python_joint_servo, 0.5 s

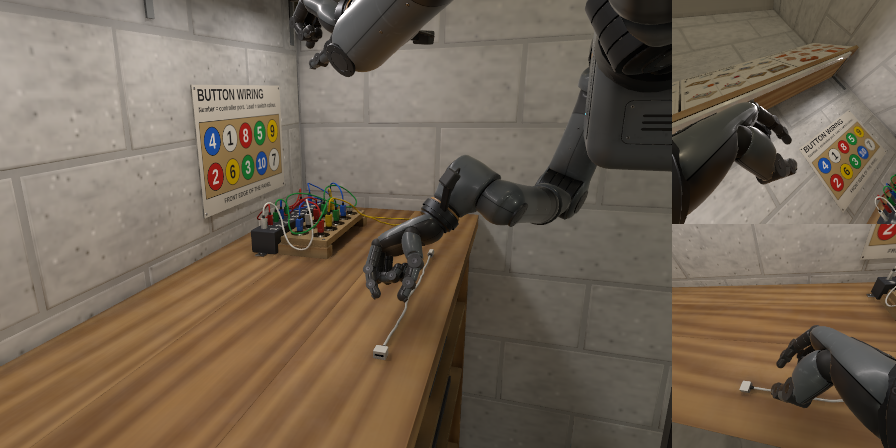R joints 15 12 -70 110 -9 -65 98, 379 189 926, -9 63 -77, 99 -3 -14, 12, tips 16 26 124, 25 67 125, 6 44 75, -13 40 67. L joints 63 105 -70 134 -46 -23 144, 538 125 1293, 71 -41 -57, -49 29 -82, 12, tips 17 -27 123, 25 -66 125, 6 -43 74, -13 -40 66. Torso joints 744. Base. Camera 152 840 1226, 42 -87 -27, -90 -43 -2
right.servo_j([0.256, 0.214, -1.218, 1.916, -0.150, -1.137, 1.719])
right.gripper.move(0.012)
right.move_thumb(0.016, 0.026, 0.124)
right.move_index(0.025, 0.067, 0.125)
right.move_middle(0.006, 0.044, 0.075)
right.move_ring(-0.013, 0.040, 0.067)
left.servo_j([1.104, 1.835, -1.225, 2.340, -0.799, -0.405, 2.515])
left.gripper.move(0.012)
left.move_thumb(0.017, -0.027, 0.123)
left.move_index(0.025, -0.066, 0.125)
left.move_middle(0.006, -0.043, 0.074)
left.move_ring(-0.013, -0.040, 0.066)
torso.move(0.744)
base.move(0.000, 0.000, 0.000)

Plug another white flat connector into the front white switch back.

right.servo_j([0.206, 0.119, -1.280, 1.787, -0.266, -1.066, 1.810])
left.servo_j([1.104, 1.835, -1.225, 2.340, -0.800, -0.406, 2.516])
left.move_thumb(0.016, -0.027, 0.123)
left.move_middle(0.006, -0.043, 0.075)
